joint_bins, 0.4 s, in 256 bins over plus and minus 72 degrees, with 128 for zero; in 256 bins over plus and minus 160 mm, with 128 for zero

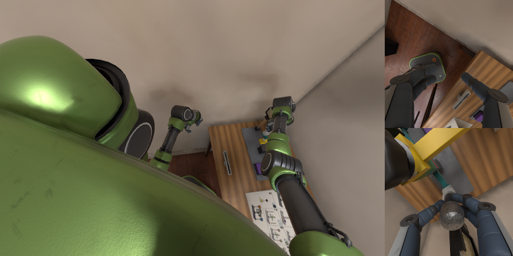R joints -13 39 48 -38 -86 -89, 685 -146 231, -1 4 -100, -24 97 4, 13, tips 0 -15 144, 12 15 146, -12 16 146. L joints 14 -18 120 23 -70 143, 404 261 233, 0 0 -100, 93 -37 0, 46, tips 0 32 145, 12 -31 146, -12 -31 147. Torso joints 825. Base. Camera 84 37 1029, 35 25 -90, 58 -81 0

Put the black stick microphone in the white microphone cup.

128 128 128 128 128 128 21 128 110 136 128 144 135 128 146 136 128 128 128 128 128 128 94 128 128 128 128 128 128 128 128 128 128 128 128 128
